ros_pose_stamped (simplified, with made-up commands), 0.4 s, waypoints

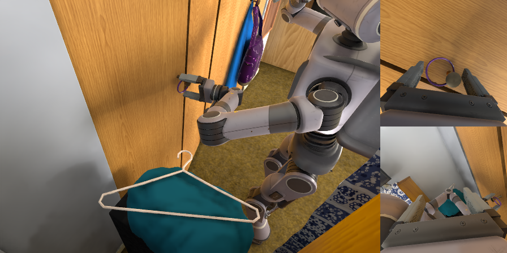R 271 -1 1371, 20 98 -7, 91 -21 -35, 94. L 531 182 1013, 98 15 -10, 6 25 97, 94. Camera 126 854 1642, 32 -59 -74, -85 -53 5
right_pose: {position: {x: 0.2714, y: -0.0014, z: 1.3708}, orientation: {x: -0.639, y: -0.356, z: -0.443, w: 0.518}}
right_gripper: {position: 0.0940}
left_pose: {position: {x: 0.5311, y: 0.1821, z: 1.0132}, orientation: {x: 0.412, y: 0.617, z: 0.454, w: 0.493}}
left_gripper: {position: 0.0940}

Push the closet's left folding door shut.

left_pose: {position: {x: 0.5652, y: 0.1747, z: 1.0123}, orientation: {x: 0.403, y: 0.623, z: 0.461, w: 0.486}}
